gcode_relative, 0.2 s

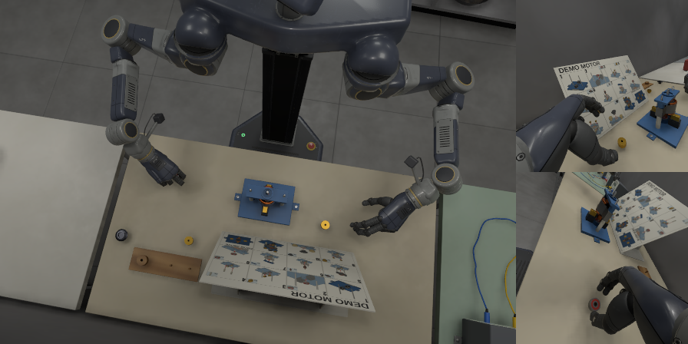R 344 -302 894, -1 0 -100, 50 87 0, 39, tips 15 20 124, 24 74 125, 6 73 125, -10 40 66, -21 39 60. L 397 285 1012, 6 -62 -78, -89 33 -32, 72, tips 15 -3 125, 23 -90 125, 6 -90 126, -10 -41 66, -21 -39 60. Base. Camera 603 33 2010, -27 -6 -96, -18 98 -1

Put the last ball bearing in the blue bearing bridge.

T1 G91 G1 X1.5 Y-1.8 Z-10.4 A0.1 B-0.4 C0.5 S39.0
